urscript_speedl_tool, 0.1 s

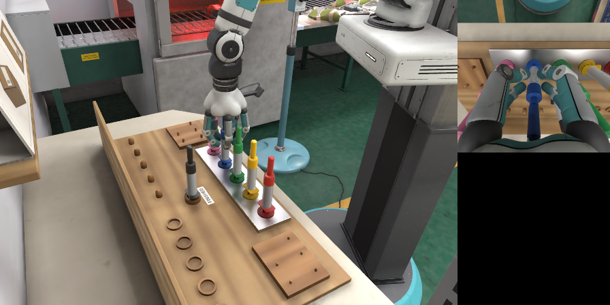R -4 482 767, 1 100 0, -45 1 -89, 30, tips 0 -23 146, 22 -7 147, 13 19 147, -13 19 146, -22 -7 146. Base. Camera 588, 1 56 83, 100 -1 0

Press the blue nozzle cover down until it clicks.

speedl(in_tool([0.005, -0.003, 0.071, 0.00, 0.00, 0.00]), a=5)
rq_move(207)
set_thumb([0.000, 0.000, 0.000])
set_index([0.000, 0.000, 0.000])
set_middle([0.000, 0.000, 0.000])
set_ring([0.000, 0.000, 0.000])
set_little([0.000, 0.000, 0.000])
set_base([0.000, 0.000, 0.00])
